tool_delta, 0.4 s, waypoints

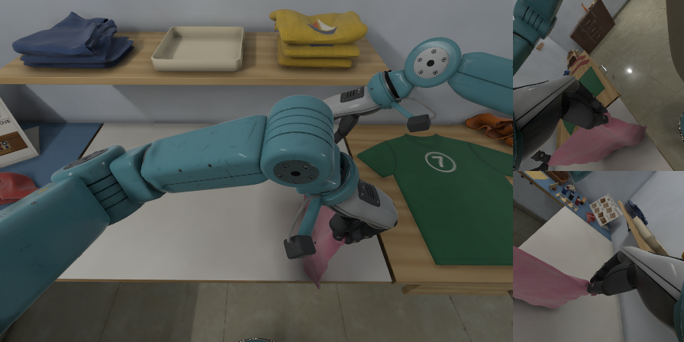R 147 352 377, -8 100 3, -95 -9 31, 0, tips 16 37 126, 19 54 126, 4 50 126. L 145 352 164, 0 100 5, -100 0 0, 0, tips 13 -36 125, 20 -47 125, 5 -48 125. Base. Head 0 50. Camera 606, 0 76 65, 100 0 0

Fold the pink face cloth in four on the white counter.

R507519534t501527490i500485494m501491495 L503523533500500500500t504476491i500512494m500508496 B500500500 E500499
